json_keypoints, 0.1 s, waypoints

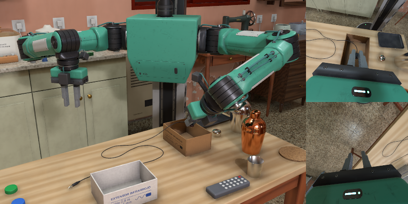R 630 -205 930, 0 0 -100, 0 100 0, 28. L 607 197 891, -54 -48 -70, -66 75 0, 11. Camera 1542 287 1308, -91 -21 -35, -22 97 0
{"right": {"points": [629.4, -204.5, 1049.5, 629.7, -229.0, 929.6, 629.6, -180.7, 929.4]}, "left": {"points": [672.0, 253.7, 974.1, 597.0, 208.4, 890.6, 617.6, 185.0, 890.6]}}

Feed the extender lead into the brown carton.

{"right": {"points": [629.7, -204.7, 1049.6, 629.6, -228.9, 929.7, 629.5, -180.6, 929.6]}, "left": {"points": [671.4, 253.2, 975.7, 597.8, 206.3, 892.2, 615.7, 185.9, 892.2]}}
